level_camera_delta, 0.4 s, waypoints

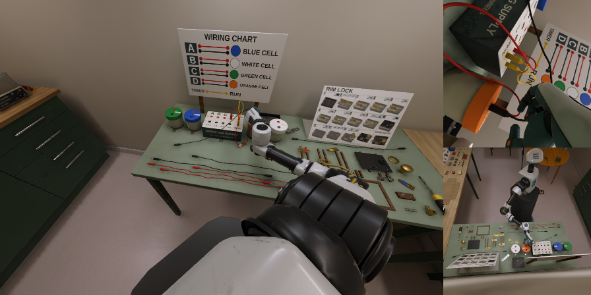R 201 500 633, 62 27 73, -76 0 65, 12, tips 17 28 107, 17 66 108, 6 43 74, -11 40 66, -21 39 59. Base. Head -38 50. Camera 657, 0 77 64, 100 0 0

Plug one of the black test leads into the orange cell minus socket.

R490494492500500502514t499490500i498509500m501500499r501500500l501500500
